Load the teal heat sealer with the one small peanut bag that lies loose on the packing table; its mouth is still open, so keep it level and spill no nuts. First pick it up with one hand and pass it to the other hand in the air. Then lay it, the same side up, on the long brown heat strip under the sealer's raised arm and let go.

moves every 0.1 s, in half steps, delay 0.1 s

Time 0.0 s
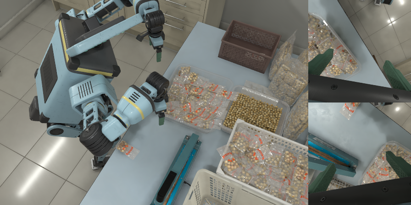C558 R502786417501600500469500595110e448747365 L500787507500600501469499595110e464748574

hold
R500496500 L500496500
R500486500e501490498 L500486500e507504500
R498474499e500478497 L498472499e511500498
R500462500e498464499 L500462500e508488496
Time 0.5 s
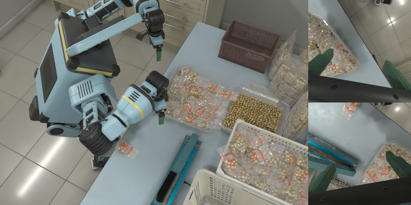C558 R502782417501600500469501595110e448745364 L500784507500600500469500595110e465748573

R500452500501500498500e496456502 L500452500501500498500e505480493
R500446500e495452504 L500446500e501472491
R498452499e496456502 L498452499e499470494
R498458499e499458502 L499458502e498470496
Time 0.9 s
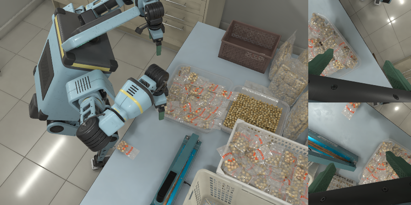C558 R502773417502600500469500595110e447737365 L500774507501600501469499595110e466744572

R500462500e497458500 L500462500e498468496
R500460500e497456500 L500460500e498466496
R500454500e497454500 L500454500e496464495
R500458500e497454500 L500456500e495464497
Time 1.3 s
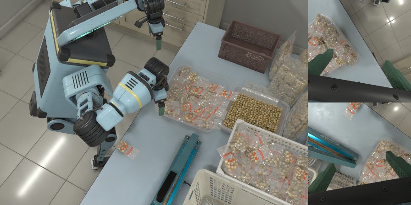C558 R502762416502600500469500595110e446725365 L500763507501600501469499595110e465735571

R500458500e494452501 L498458499e493462495
R500458500e494454501 L498460499e493462495
R498460499e496456499 L500460500e493464495
R498462499e496454499 L500460500e492464494
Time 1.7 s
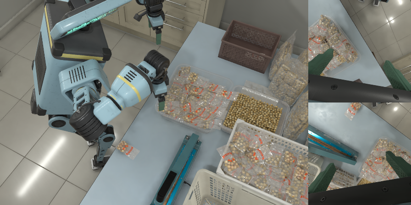C558 R502753416501600500469500595110e446715366 L500754507501600501469499595110e464727569

R500462500e494450501 L500462500e491464496
R502466501e496450502 L502466501e491466496
R502474501e499452502 L503476502e491472496
R503486502e503464500 L504490501499500502500e494484498
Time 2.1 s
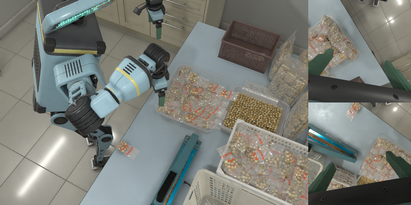C558 R502746416501600500469500595110e445707366 L500747507501600501469499595110e462721568

R504500501499500502500e504484501 L504502501e498498499
Re504500501 Le503506500
hold
hold
